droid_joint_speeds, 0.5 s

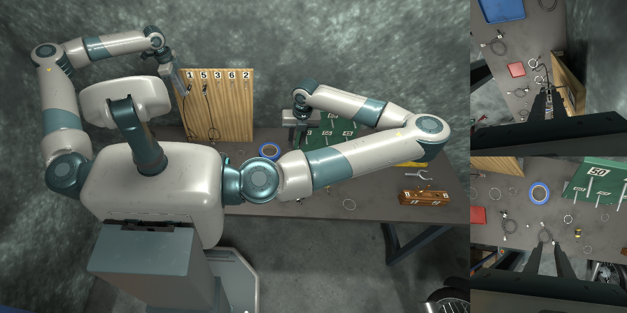R joints 115 77 -115 135 93 -85 57, 405 -388 307, 0 0 -100, 0 -100 0, 30. L joints 105 31 -101 95 108 -74 151, 637 87 375, 2 -22 -97, 100 0 2, 14. Torso joints 840. Base. Camera -282 -230 1131, 60 7 -80, 6 -100 -5

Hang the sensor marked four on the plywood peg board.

[-0.15, -0.15, -0.05, 0.16, -0.30, 0.33, -0.66, 0.76, 0.11, 0.06, 0.00, 0.13, 0.07, -0.03, 0.07, 0.77, -0.002, 0.000, 0.000, 0.000]
